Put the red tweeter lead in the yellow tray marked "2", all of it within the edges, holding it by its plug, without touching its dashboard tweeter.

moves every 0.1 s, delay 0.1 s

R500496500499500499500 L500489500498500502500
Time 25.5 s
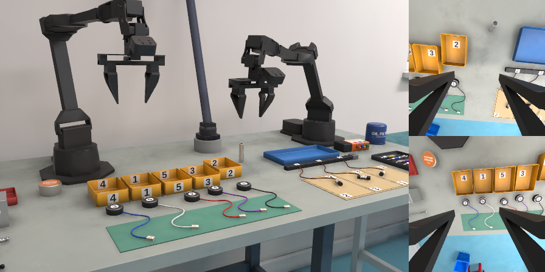C514 R457538481499600501589501545066 L535556533501600501590498544066

R502498499499499499500 L502486501497500503500
R505501497499498499495 L507482502495500504500
R513504494498494498500 L515479506494500505500
R524507489498488498491 L525476510
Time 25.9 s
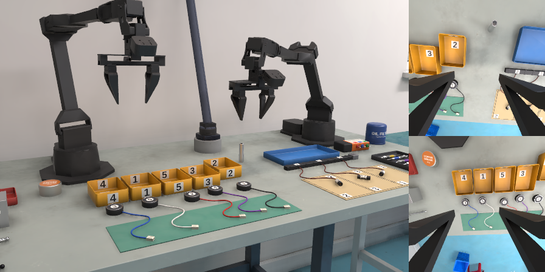C514 R458538480499600501589500546062 L535557534501600501590498544066

R537511485498481498500 L534479514
R551516481498474498497 L542483518
R559523478498470497500 L546485521
R563530477498467497497 L548485522
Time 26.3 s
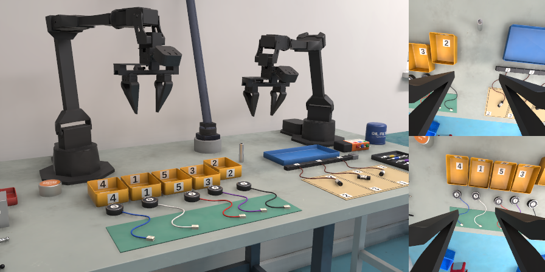C514 R469544476499600500576500565054 L546556538499600499590501544066

R564536475498466497500 L548486523497500502500
R566540474498466498500 L548488523
R567544474498465498500 L547489524
R567547474498466498500 L548490523
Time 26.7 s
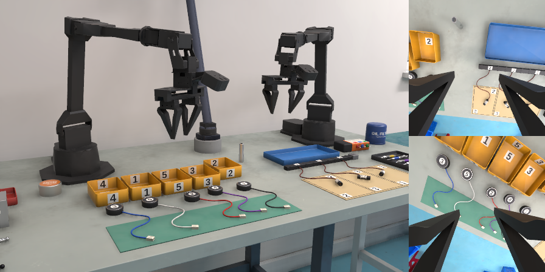C514 R488557469500600500546500589051 L561555546499600499590501544066

R566549474498466498500 L547491522
R566550474497466497500 L545492522497499501500
R561548476498469497500 L538492519
R554543479498473498500 L530492515
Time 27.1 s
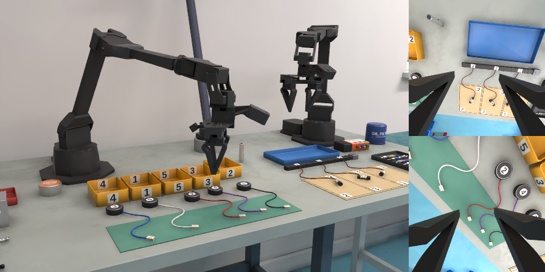C514 R508575461500600500507500600051 L576555553499600499590501544066

R542534484498480498500 L521493510
R530523489498486498500
R519511494498492498500 L506493502
R511501496
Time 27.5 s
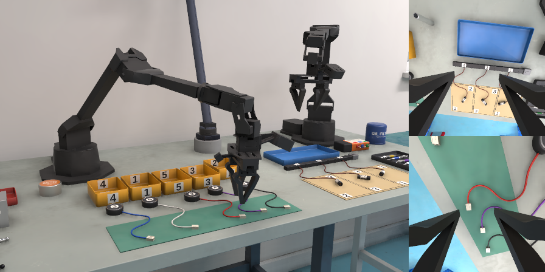C514 R520589457500600500485500599051 L582555557499600499590501545066

R507495498
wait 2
R505494494498499497492
R505497490498500497486
R505502487
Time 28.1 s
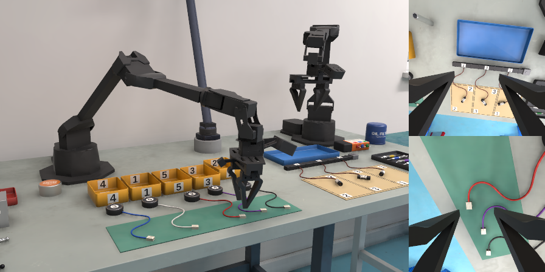C514 R521591456500600500483500599051 L582555557499600499590501544066

R504505485499501498489
R502507488
R500507492499501499494
R501504496
